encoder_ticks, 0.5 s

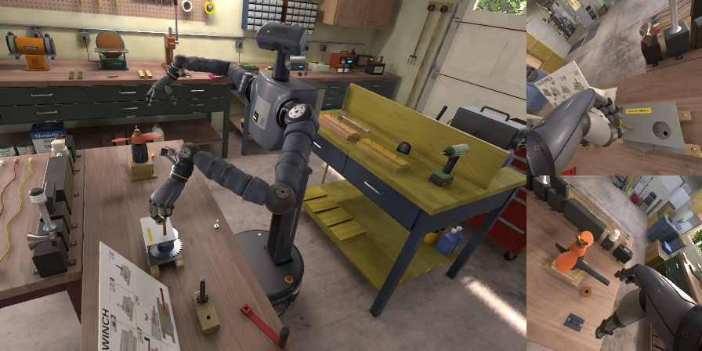R joints 105 96 -94 119 -102 67 -154, 446 -440 293, -1 0 -100, 100 -1 -1, 96, tips 15 -12 123, 21 106 124, 4 106 125, -13 107 122, -28 104 102. L joints 53 46 -53 106 32 -94 73, 583 271 177, 1 0 -100, -87 -49 0, 11, tips 15 -31 124, 24 -58 125, 6 -56 125, -10 -43 56, -22 -42 51. Torso joints 759. Base. Camera 678 1021 821, -43 -73 -54, -89 45 11
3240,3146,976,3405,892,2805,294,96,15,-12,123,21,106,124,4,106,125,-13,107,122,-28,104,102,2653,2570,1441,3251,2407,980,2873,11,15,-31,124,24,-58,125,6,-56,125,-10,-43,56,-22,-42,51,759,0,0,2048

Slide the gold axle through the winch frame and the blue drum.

3240,3146,976,3405,892,2805,294,96,15,-12,123,21,106,124,4,106,125,-13,107,122,-28,104,102,2602,2560,1420,3219,2360,1038,2889,0,15,-42,121,23,-53,123,5,-49,121,-11,-43,56,-21,-41,51,759,0,0,2048
